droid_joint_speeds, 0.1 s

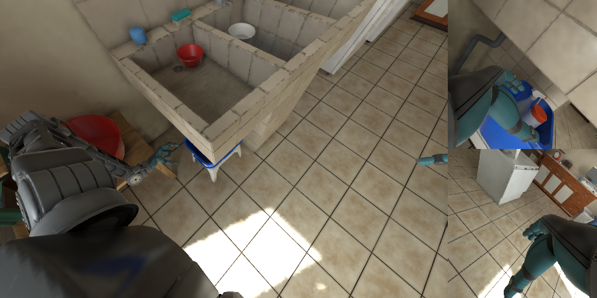R joints 128 31 -116 87 -90 102 -64, 590 -234 998, 3 5 -100, 34 -94 -4, 96, tips 15 -12 123, 21 106 124, 4 106 125, -13 107 122. L joints -44 74 -42 98 82 74 62, 231 433 561, 76 -61 -23, -63 -78 -2, 84, tips 15 4 124, 23 -93 125, 6 -97 125, -10 -40 66. Torso joints 152. Base. Head 45 66. Camera 202 42 1293, 29 29 -91, 71 -70 0

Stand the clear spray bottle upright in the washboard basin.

[0.00, 0.00, 0.00, 0.00, 0.00, 0.00, 0.00, 0.00, 0.000, 0.000, 0.000, 0.000, 0.000, 0.000, 0.000, 0.000, 0.000, 0.000, 0.000, 0.000, 0.43, 0.09, 0.00, -0.52, -0.75, -0.40, 0.65, 0.34, 0.000, -0.043, 0.000, 0.000, 0.050, -0.002, 0.000, 0.046, 0.000, 0.000, 0.000, 0.000, 0.000, 0.000, 0.000, 0.00, 0.00, 0.00]
